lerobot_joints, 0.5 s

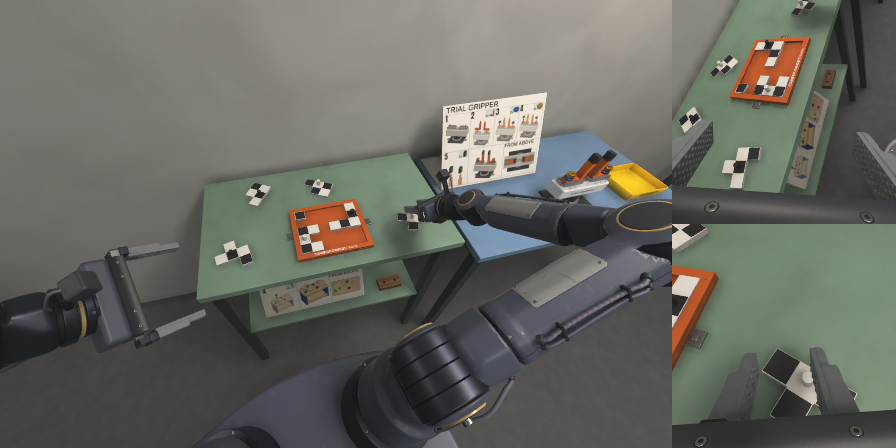R joints 89 43 55 104 -13 9 121, 479 -487 887, 74 10 -67, 14 -99 0, 40. L joints -4 -15 -5 131 39 48 56, 333 113 1116, 36 -72 -59, -90 -9 -43, 110. Torso joints 520. Camera 40 -31 1528, 57 -25 -78, -40 -92 0
{"right_j1.pos": 88.7, "right_j2.pos": 42.9, "right_j3.pos": 54.7, "right_j4.pos": 104.0, "right_j5.pos": -13.1, "right_j6.pos": 8.9, "right_j7.pos": 120.6, "right_grip.pos": 37, "left_j1.pos": -3.8, "left_j2.pos": -15.2, "left_j3.pos": -5.4, "left_j4.pos": 130.9, "left_j5.pos": 38.6, "left_j6.pos": 48.3, "left_j7.pos": 56.1, "left_grip.pos": 100, "t1.pos": 520.3}

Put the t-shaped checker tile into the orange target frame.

{"right_j1.pos": 88.3, "right_j2.pos": 44.6, "right_j3.pos": 52.4, "right_j4.pos": 101.8, "right_j5.pos": -12.6, "right_j6.pos": 7.6, "right_j7.pos": 120.3, "right_grip.pos": 37, "left_j1.pos": -3.8, "left_j2.pos": -15.3, "left_j3.pos": -5.4, "left_j4.pos": 130.9, "left_j5.pos": 38.6, "left_j6.pos": 48.3, "left_j7.pos": 56.1, "left_grip.pos": 100, "t1.pos": 520.4}
